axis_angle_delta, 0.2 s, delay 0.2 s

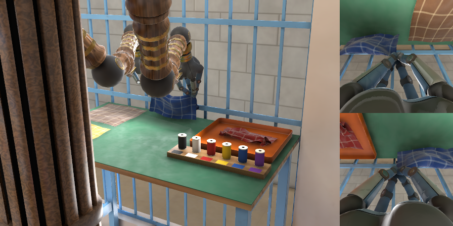R 817 41 129, 38 0 -92, 64 72 27, 4, tips 0 -6 181, 6 6 176, 0 18 173, -7 5 182. L 814 269 132, 39 0 -92, -66 70 -28, 3, tips 0 10 182, 8 0 183, 0 -12 180, -7 0 183. Base. Camera -643 -751 618, 80 50 -33, 52 -85 -2

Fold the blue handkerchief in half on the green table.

right position: 0.5 -0.1 -1.8; rotation: 0.08 -1.00 0.01 1.4; gripper: 0.0; thumb: 0.0 2.9 -2.0; index: -3.2 -0.5 -2.5; middle: 0.0 -1.9 -1.3; ring: 4.4 -0.5 -3.2
left position: 0.5 0.1 -2.0; rotation: 0.21 -0.98 -0.02 1.3; gripper: 0.0; thumb: 0.0 -3.2 -2.2; index: -4.6 0.0 -3.3; middle: 0.1 3.9 -3.0; ring: 4.6 0.1 -3.3
base: 0.0 0.0 0.0
